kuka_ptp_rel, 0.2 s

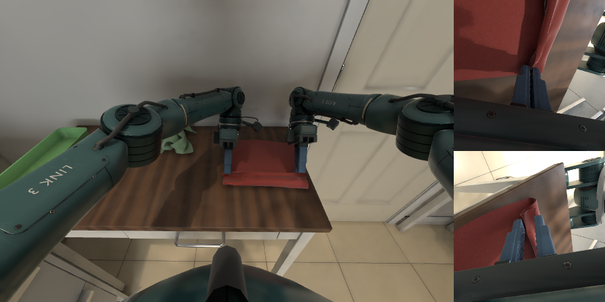R joints 92 21 -115 48 -51 113 -60, 470 -215 888, -71 5 -71, -70 6 71, 16. L joints 87 -11 -109 28 124 -109 -55, 477 -2 877, -57 5 -82, -82 7 57, 2. Torso joints 343. Base. Head 0 42. Camera 113 0 1278, 74 0 -67, 0 -100 0

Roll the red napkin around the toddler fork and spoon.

R: PTP_REL {A1 -0.53, A2 -2.12, A3 -0.02, A4 -4.85, A5 -0.43, A6 1.84, A7 -2.19}
L: PTP_REL {A1 0.01, A2 0.03, A3 0.00, A4 0.05, A5 0.01, A6 0.01, A7 0.02}
L: GRIP(3.0)
